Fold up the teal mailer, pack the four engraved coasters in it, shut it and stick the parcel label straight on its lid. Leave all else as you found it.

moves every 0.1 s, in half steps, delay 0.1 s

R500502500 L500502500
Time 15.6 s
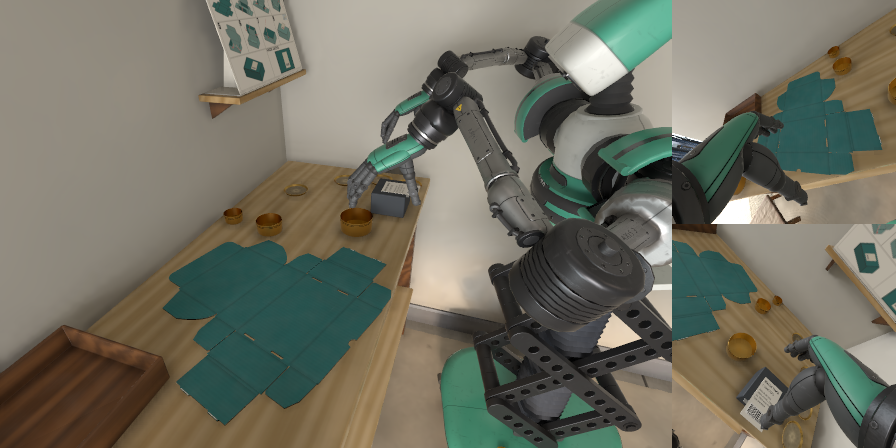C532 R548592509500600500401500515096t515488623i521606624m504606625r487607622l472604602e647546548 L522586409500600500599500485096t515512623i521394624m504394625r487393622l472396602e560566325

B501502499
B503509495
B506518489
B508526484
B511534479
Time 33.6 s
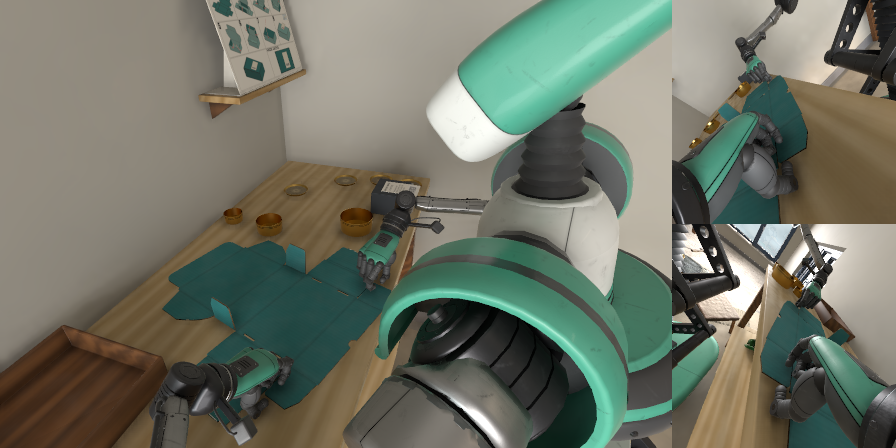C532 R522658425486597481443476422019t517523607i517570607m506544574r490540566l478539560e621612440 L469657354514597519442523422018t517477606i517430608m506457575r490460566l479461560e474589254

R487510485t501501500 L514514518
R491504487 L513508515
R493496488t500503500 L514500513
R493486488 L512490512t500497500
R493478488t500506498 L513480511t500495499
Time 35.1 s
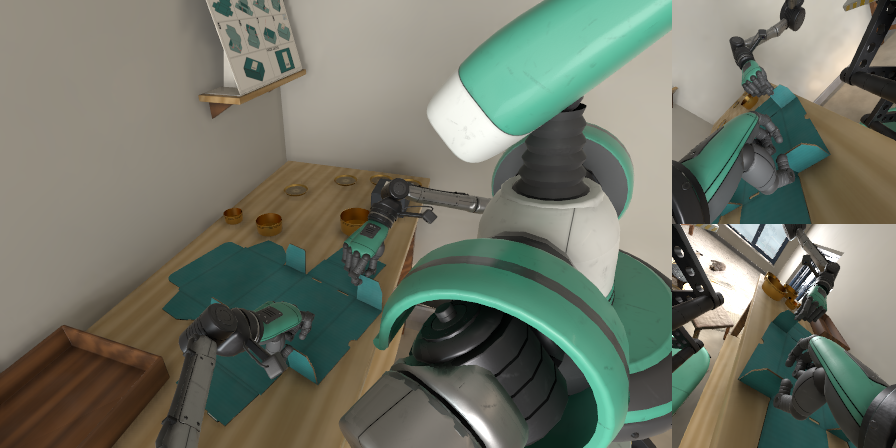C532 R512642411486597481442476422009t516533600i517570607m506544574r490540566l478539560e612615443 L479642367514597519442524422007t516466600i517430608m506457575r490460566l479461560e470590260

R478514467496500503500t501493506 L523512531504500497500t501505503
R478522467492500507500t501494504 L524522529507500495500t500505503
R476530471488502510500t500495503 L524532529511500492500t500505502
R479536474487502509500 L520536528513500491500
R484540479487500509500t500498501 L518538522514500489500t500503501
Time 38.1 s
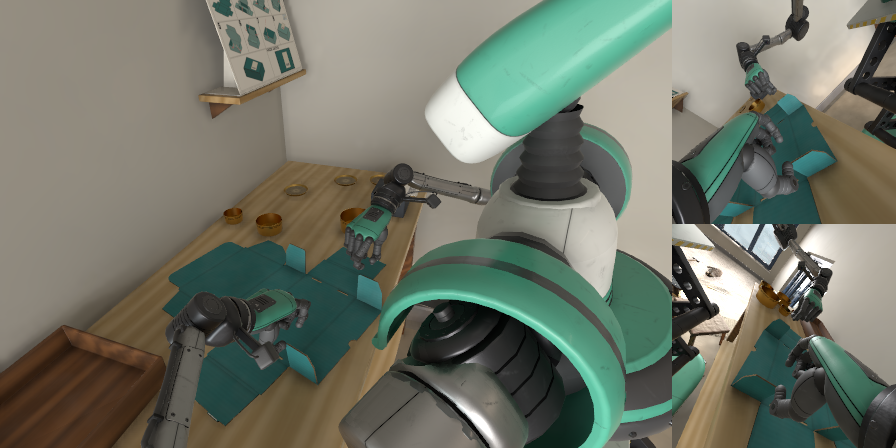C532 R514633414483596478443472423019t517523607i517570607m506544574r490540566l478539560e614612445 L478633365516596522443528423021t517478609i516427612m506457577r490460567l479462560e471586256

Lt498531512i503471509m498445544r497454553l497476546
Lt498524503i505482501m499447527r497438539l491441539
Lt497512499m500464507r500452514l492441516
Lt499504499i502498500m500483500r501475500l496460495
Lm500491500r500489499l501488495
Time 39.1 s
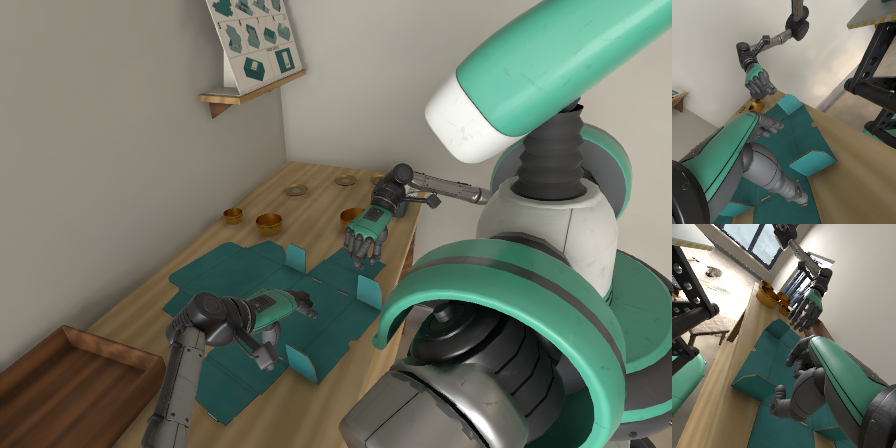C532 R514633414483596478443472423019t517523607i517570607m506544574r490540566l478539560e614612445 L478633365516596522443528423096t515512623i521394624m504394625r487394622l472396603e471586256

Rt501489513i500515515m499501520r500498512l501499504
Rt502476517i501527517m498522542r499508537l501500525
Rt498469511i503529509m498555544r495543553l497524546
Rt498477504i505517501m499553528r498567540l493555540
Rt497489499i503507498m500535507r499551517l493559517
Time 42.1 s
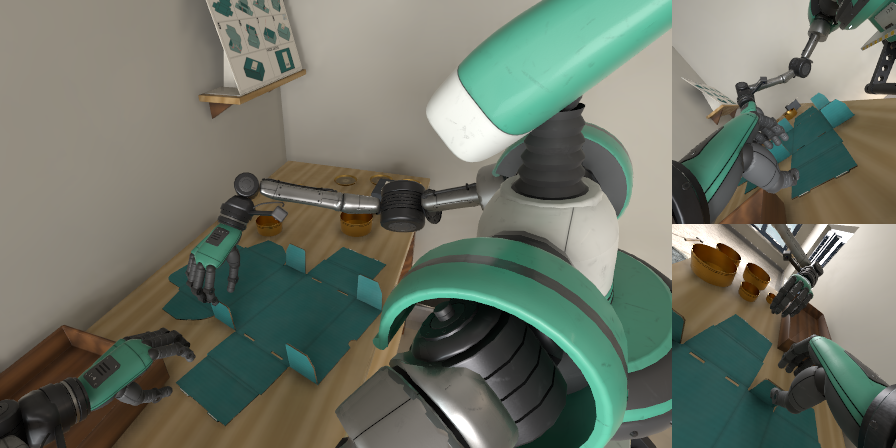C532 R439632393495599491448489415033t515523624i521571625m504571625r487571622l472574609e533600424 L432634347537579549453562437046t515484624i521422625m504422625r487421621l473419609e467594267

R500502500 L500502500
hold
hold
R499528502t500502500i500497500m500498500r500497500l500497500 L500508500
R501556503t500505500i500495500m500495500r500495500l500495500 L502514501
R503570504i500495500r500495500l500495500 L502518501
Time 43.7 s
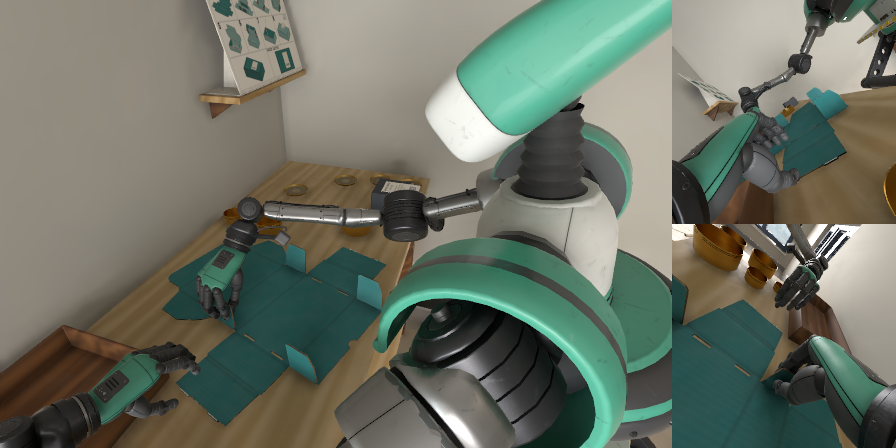C532 R439646393495599491448489415002t515536625i521552626m504554625r487553622l472556609e535605421 L432642347537579549453562437046t515484624i521422625m504422625r487421621l473419609e468598270

R505462507490498506500t501510497i499493498m500499499r500495500l500494500 L500514500
R508452511488500507500t502520492i499487495m500497497 L503510504
R508452511488500507500t503527487i498483492m500495496 L509504509e498494495
R505470507491500505500r501494497 L520502523
Rt502526488i496483492m501495498l501498499 L528502538
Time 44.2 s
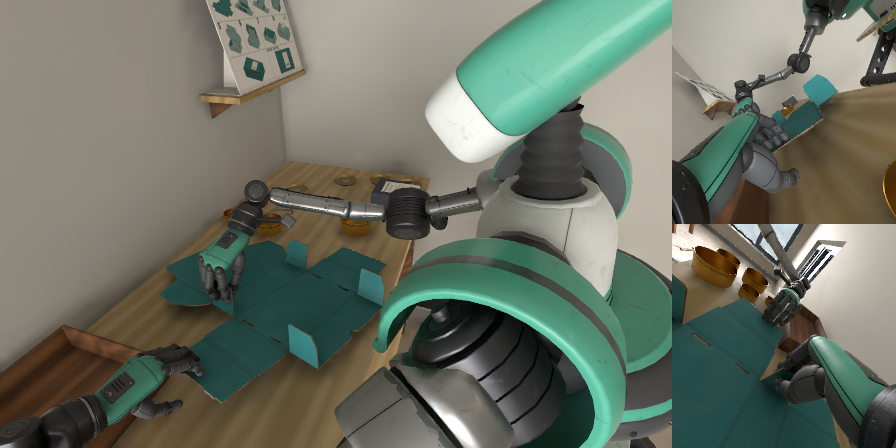C532 R441635395489598482450479416000t517539624i524551626m504551623r487549623l472549610e537605425 L434644349537579549453561437046t515484624i521422625m504422625r487421621l473419609e467598270

Rm501496499 L535502546
R499506497 L534502545
R496524494506500496500i495482492 L524500529
R494544490512500495500 L511496514
R494552490512500493500 L505494504
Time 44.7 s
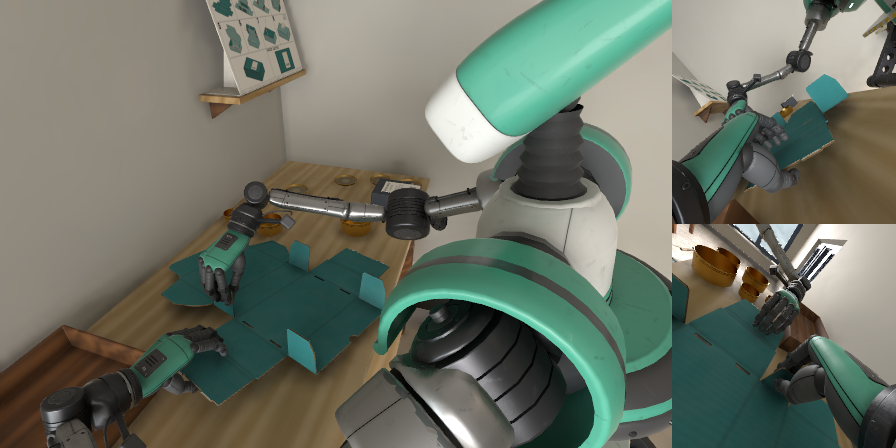C532 R440638395491598484449482416000t517538624i522551626m504550624r487548622l472548609e537605424 L441644359537579549453561437047t515484624i521422625m504422625r487421621l473419609e468600270

R494548490512502493500 L504488506
R495534496 L511470514496500503500
R498518499503504499500 L519452525492500507500e494468484
R502508501500506500500 L527444536486500511500
R502510501500506500500 L533446543486500511500
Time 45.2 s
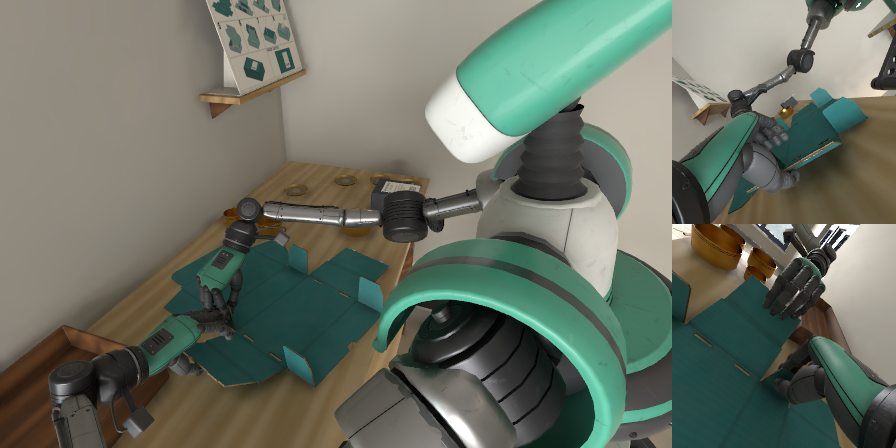C532 R439646393495599491447490416000t516538624i521551626m504550624r487548622l472548609e534605421 L444636363534582546451557434048t515485624i521422625m504422625r487421621l473420609e468596268

R502510501500506500500 L536452549486500511500t501498500
Rt501527488i499483492r502494497 L540460551486500511500
R502508501500504500500 L539472552486500511500t500497500
R502508501500506500500 L536480549487498509500
L531488542489498508500t500497500
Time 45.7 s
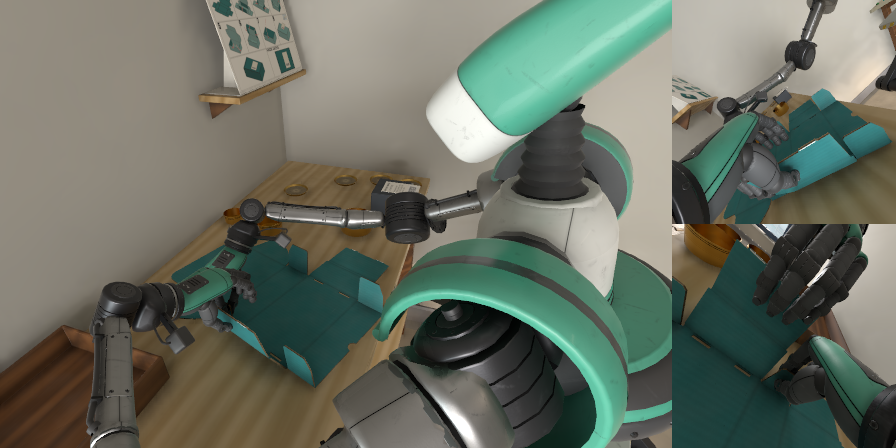C532 R439646393494599492444490417000t515538624i519550625m504550624r487549622l471549609e536606422 L454625376525591533446542427048t515485624i521422625m504422625r487421621l473419609e464591270

R499508502498504499500 L524494534492500507500t500497500
L513498520
hold
hold
hold
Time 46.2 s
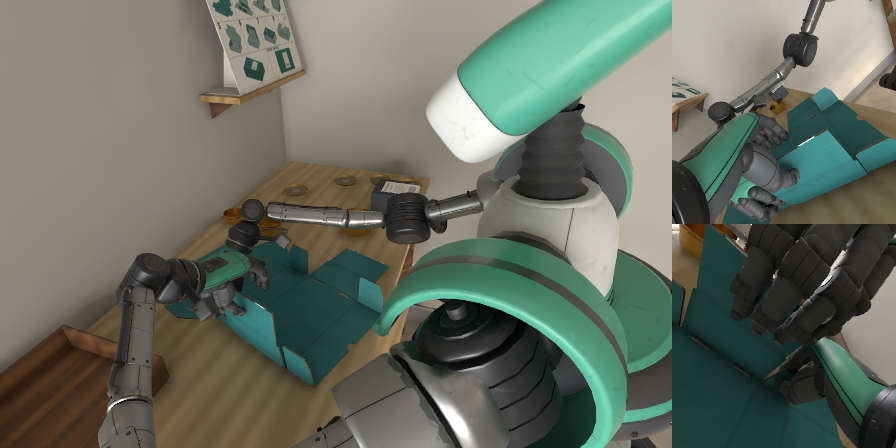C532 R439646393494599491443489418000t515538624i519550625m504550624r487549622l471549609e536607422 L458623382521593529444536425046t515484624i521422625m504422625r487421621l473420609e462590275

Rt501514495i501492497m500499499r501497499l501499500 L486492482499500502500t500499500i500505500m500505500r500505500l500504500e499484488
R501508503500502500500t500501500i500499500m500499500r500499500l500499500 L475478465496500503500t499500500
Rt500499500i500501500m500501500r500501500l500501500 L473454464490500506500i500505500m500505500r500505500l500504500
Rt500499500i499501500m500502500r500502499l500502500 L481440475486500511500t500497500i501500500m500499500r500505500l500505500
Rt500499500i499505501m500503500r500503500l500503500 L488456488489500508500t501487498i500503499m500501499
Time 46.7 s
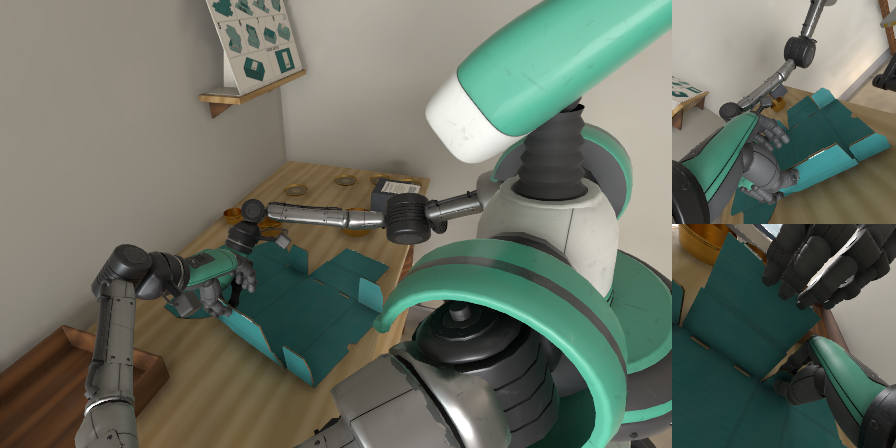C532 R439647393494599491443489419001t515535624i519550625m504551624r487550622l471550609e536607422 L453616375518595524443530424041t515484624i521428625m504427625r487427621l473424609e462586272

Rt500499499i499505500m500503500r500503500l500503500 L497486496t501484497i500506499m500503499r500501500l500502500
R500502500t500493499i500515500m500510501r501508500l500511500 Lt501485497i499507499m500504499
R500490500t500485499i501522498m500514501r500520501l501520500 Lt500503501i500498501m500499501
R504462502500496500500t500483500i502522498m500518501r500523500l500519500 Lt499508502i500496501m500499501
R507438508500490500500t500486501i502516500m500516501r500515499l501518500 Lt499509502
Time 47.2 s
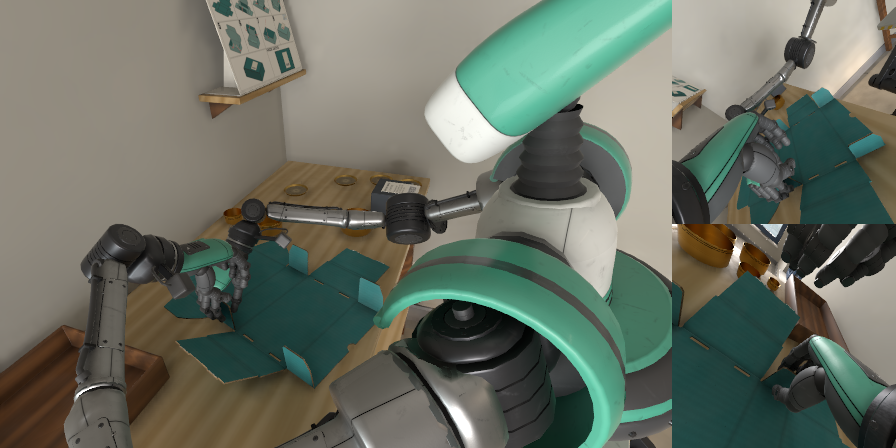C532 R439645394494599491443489419026t515525624i519566625m504564625r488565623l471566610e537607422 L452612374516596521442526423026t516471623i521431625m504429625r487429622l473427609e462584272

R521432521499490502500t500494501r500509499e505478531 Lm500501500
R535442537496494505500l501506499e525492544
R554462558491498505500i501500500
R568478571488502505500
R573488578488504507500
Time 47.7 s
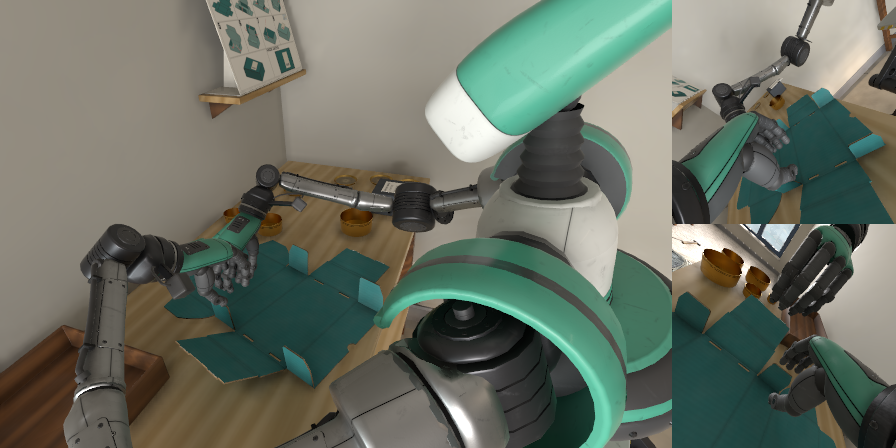C532 R450630405490599486447483417047t515515625i521577625m504577626r488578622l472580609e546607434 L452612374516596521442526423033t515477624i521429625m504429625r487429622l473427609e462583272

R575490579489504508500 L502502505
R574490576490506506500 L512502539496502503500
R574490576488506505500 L525504577496504505500
R575492579488504505500 L531506595496504505500e479500585
R576494577488504505500 L532506598494502504500e482496587
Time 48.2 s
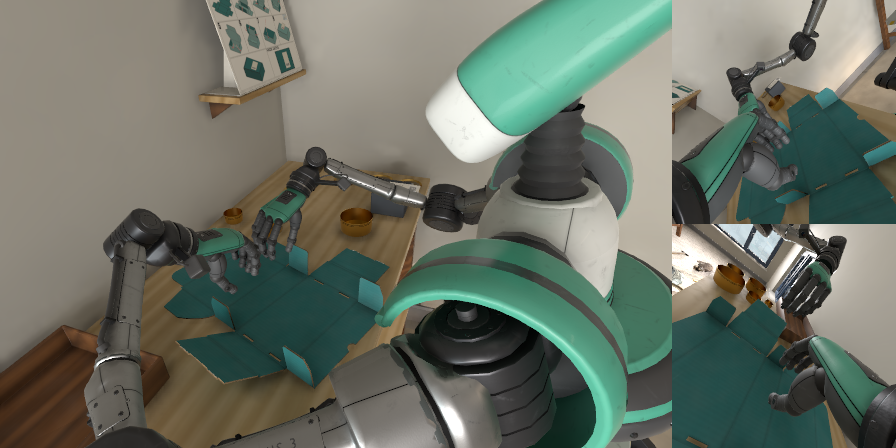C532 R468626424483596477445472422047t515516625i521577625m504577626r488578622l472580609e563612442 L456613385515597519440524423033t515477624i521429625m504429625r487429622l473427609e459585280

R579496572488502507500 L531506595496502505500e488496592
R580498568488502507500 L532508594496504505500e495496593
R584500565488500507500 L533514592497504505500e502494592
R587508563488500505500 L533526592497504505500
R587508563489500508500 L532534589497502505500
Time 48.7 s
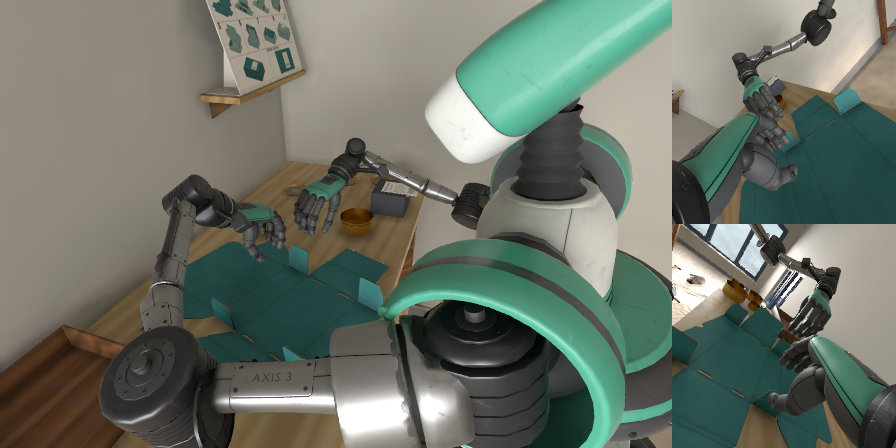C532 R489625442475591467446459427047t515516625i521577625m504577626r488578622l472580609e582614447 L464616411512598513437517424033t515477624i521429625m504429625r487429622l473427609e457584305

R587508563489500508500 L534542586497502505500
R587508563488498507500e560490505 L536544582497502505500
R585516559488498507500 L534546581497504505500
R575540556483500512500 L533548583498504504500e544498588
R560560549480500515500 L531544578498502504500
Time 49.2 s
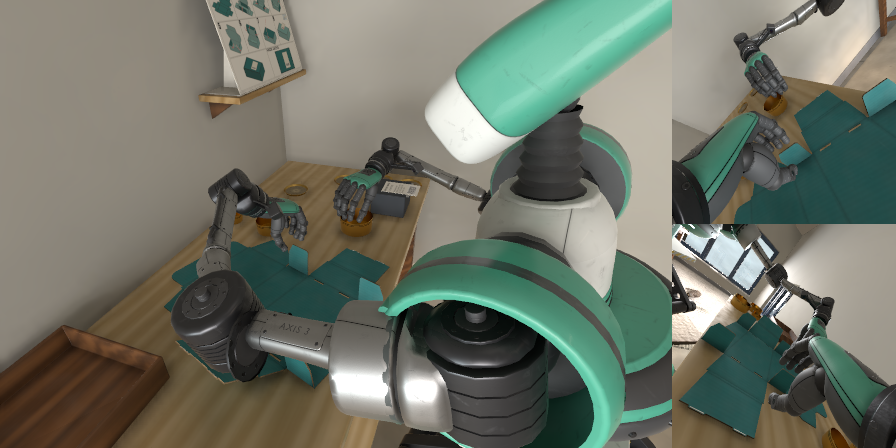C532 R512627459468585458450447432047t515516625i521577625m504577626r488578622l472580609e599613448 L473627433508599509434512426033t515477624i521429625m504429625r487429622l473427609e464586329

R535548528485500508500 L519528547
R512522508495500502500 L506512514
hold
L499502497
L500502500500500500500
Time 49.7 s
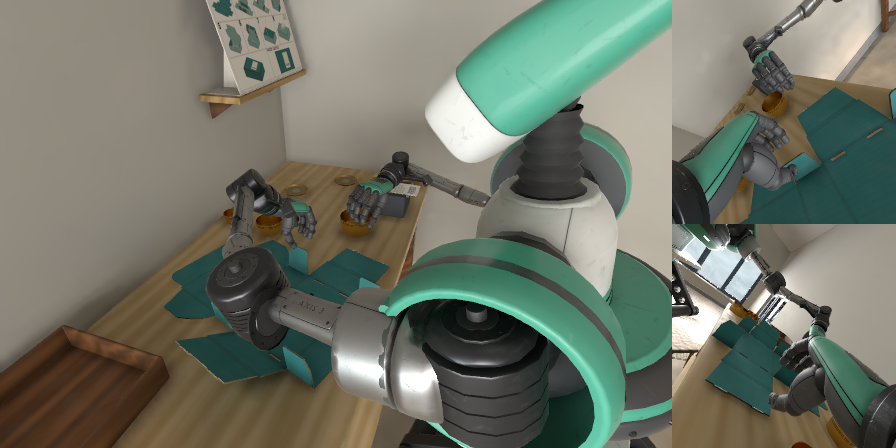C532 R518634463463579451453438437047t515516625i521577625m504577626r488578622l472580609e601615446 L477631442507599508433511426033t515477624i521429625m504429625r487429622l473427609e471585340

hold
hold
R502502501
hold
hold
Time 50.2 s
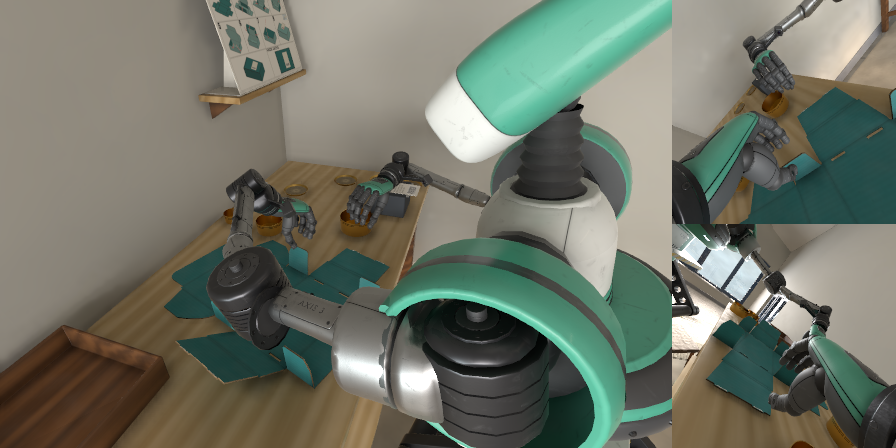C532 R518634463463579451453439437047t515516625i521577625m504577626r488578622l472580609e601615446 L477631442507599508433511426033t515477624i521429625m504429625r487429622l473427609e471585341

hold
R501508498 L501530498500502500500t500496500i500504500m500504500r500505500l500504500
R501514494 L502558496500504500500
R502516492500502500500 L503570495500504500500t500496500i500504500m500504500r500505500l500505500
R502516492 L503562495500504500500t500496500i500504500m500504500r500505500l500505500
R502516492 L503540495i500504500m500504500r500505500l500505500
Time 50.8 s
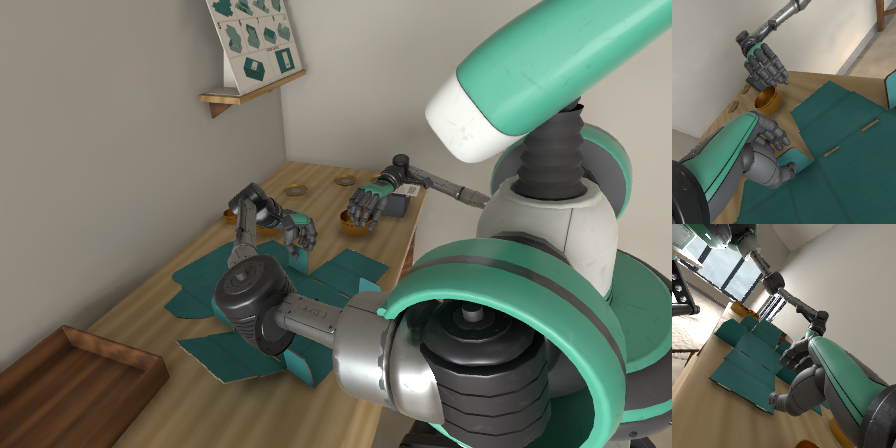C532 R518636462463579451453439437047t515516625i521577625m504577626r488578622l472580609e602616445 L477641441507599508432511428026t515474624i521433625m504433625r487434622l473431609e473590341

R502516492 Lt500497500i500505500m500504500r500505500l500506500
R504514493500502500500 L500502500t500497500i500505500m500504500r500505500l500506500
R504516493 Lt500496500i500505500m500504500r500505500l500506500
R502516492 Lt500496500i500505500m500505500r500505500l500506500
R502516492500502500500 Lt500496500i500505500m500505500r500505500l500506500
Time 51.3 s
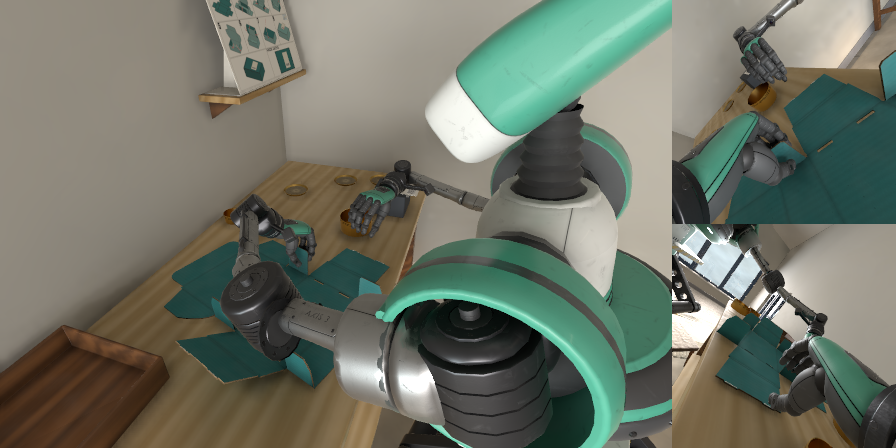C532 R519640460462579451452439438047t515516625i521577625m504577626r488578622l472580609e604617444 L477646441508599508431511428014t515469624i521440625m504439625r487441622l472440609e474592342

R502516492 Lt500496500i500505500m500505500r500505500l500505500
R502516492 L501498498t500496500i500505500m500505500r500505500
R502516492 L497482496504500497500t500496500i500506500m500505500r500503500
R502514492500502500500 L494464495508502493500t500496500i500504500m500504500
R497510492 L494452490512502490500t500499500m499500500r500502500l500502500
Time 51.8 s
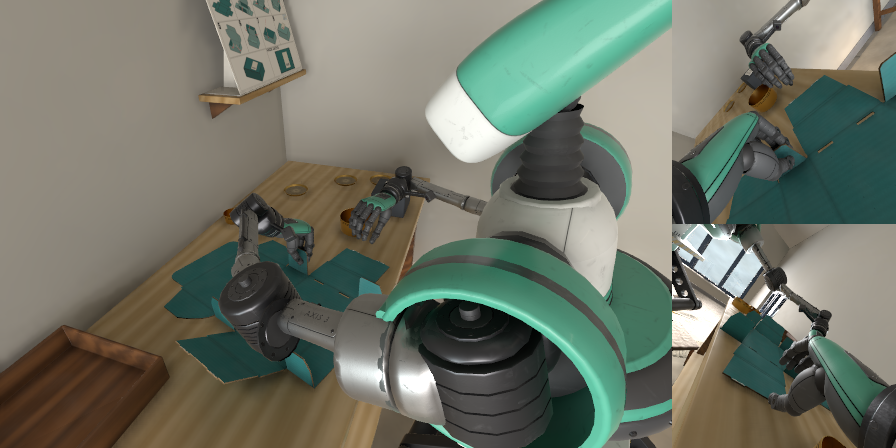C532 R519644458462579452451439438047t515516625i521577625m504577626r488578622l472580609e605619442 L477644440508599508431512429001t515463624i521446626m504447625r487449622l472447610e473592341

R494504490 L492452489512500490500t501489496i499507497m500501499r500504500l500504500e477490473
R481502475 L495472493506500492500t502478491i499512494m500504497
R470502461 L499490497502500496500t503472487i499515493m501506497r501505498
R464502456 Li499515493m501506497r501506497
R465500458 L499506502i497516493l501502499
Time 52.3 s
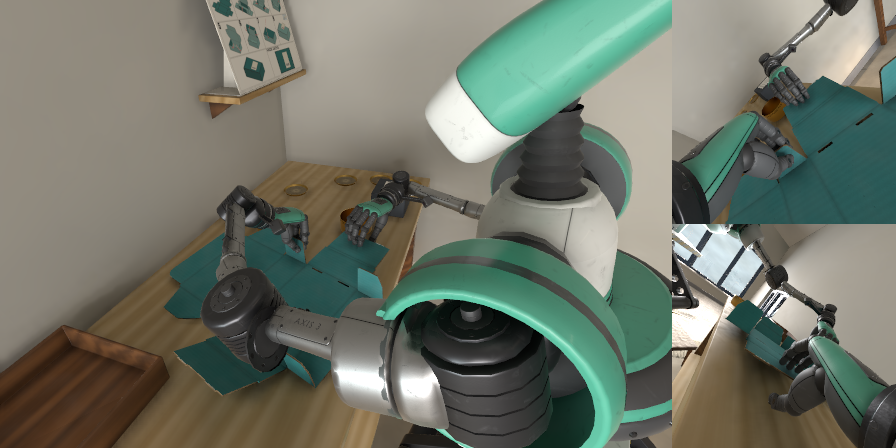C532 R515645453462579452451439438047t515516625i521577625m504577626r488578622l472580609e605621440 L476635439515598515432521430000t516461624i522448626m504449624r487451622l472451610e469591336

R476498471 L505526504496500505500
R489498486 L507544508491500509500
R496496494e505496504 L509552509488500510500t500473488
R496488494 L507548508491500509500i492516492r502505498l501500500
R489470486504500497500 L503534504495498506500
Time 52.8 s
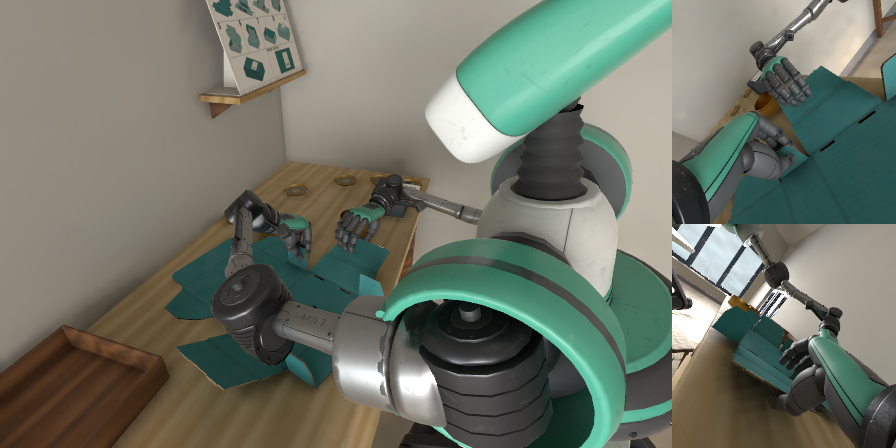C532 R510644446462579452451439438047t515515625i521577625m504577626r488578622l472580609e605622439 L477643440509599509431513429000t518462624i527449625m505450624r487452622l473452609e473592341

R479452474508500493500 L500518500498496504500
R471446464512500490500t501502500 L498518499499494502500
R466448459514500489500 L498518499498494499500t500474488i497516493r501507497l503502499
R462454455514500489500t501503499 L496518498498494499500
R459460451512500488500 L496518498500494500500
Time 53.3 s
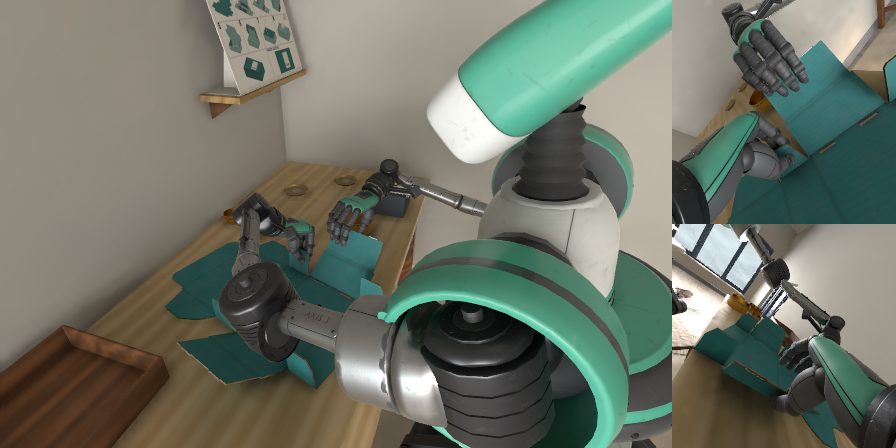C532 R504632439467585459447448433048t515514625i521577625m504577626r488578622l472580609e603619442 L478645441507599508432511427000t517461624i523449625m505449624r487451623l472450610e473592341

R458470449512500488500t501503499 L498518499500494500500i493516492m500504498r502507496l502501499
R459480451513500491500 L499518497498494499500
R466488461511500492500 L496518498498494499500
R477492473507500495500 Li498514494
R499488502504500495500 L490518502500494500500
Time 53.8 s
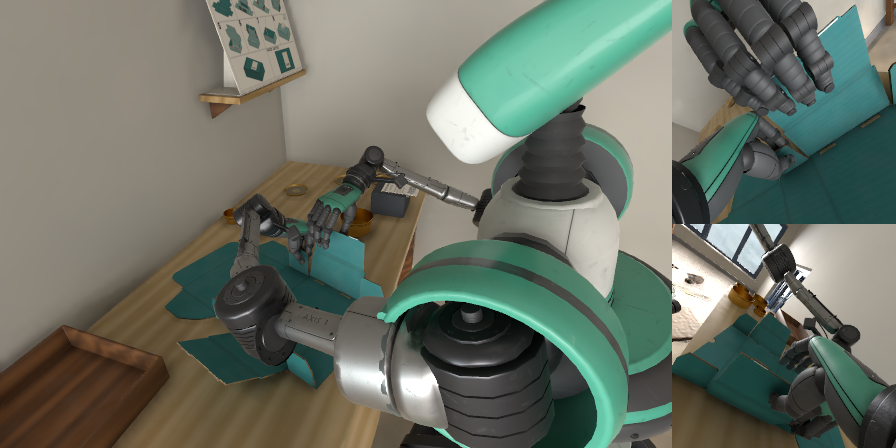C532 R494625427477593470443462427047t515516624i521577625m504577626r488578622l472580609e594617446 L478645441507599508435510424000t517462624i520450625m505449624r487450622l473449609e472592340

R520478528504502495500t501502501 L482518505500492500500i501513494l502502499
R525456535508500493500 L476518508500490500500
R520442528514500489500 L474518507500488500500t499474488i501515493l500500499
R509460513511500492500t500502500 L479516503t497475488i497516492l499499500
R502488505t499500500
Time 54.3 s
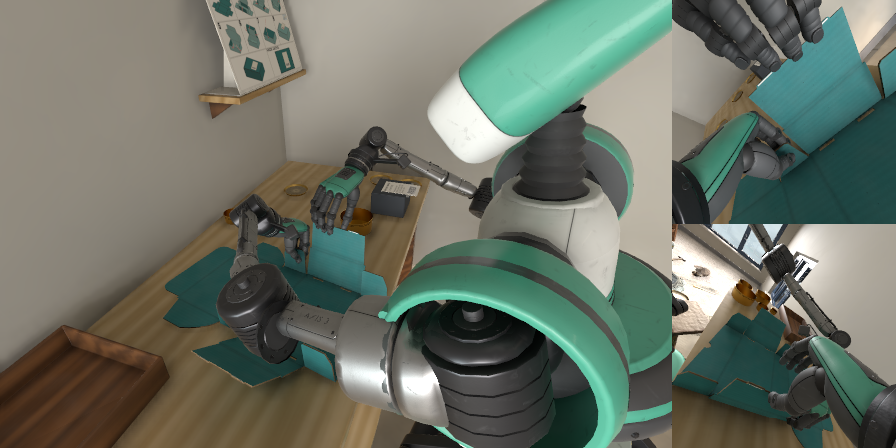C532 R499613432483596480440473425045t516517625i521577625m504577626r488578622l472580609e592609451 L474645442506599509441511420000t518460623i521448626m505449624r488452622l474451608e473592340

Rt499499500
Rt499498500 L496516500
hold
Lt496476489i497518492m500505498l499500500
hold
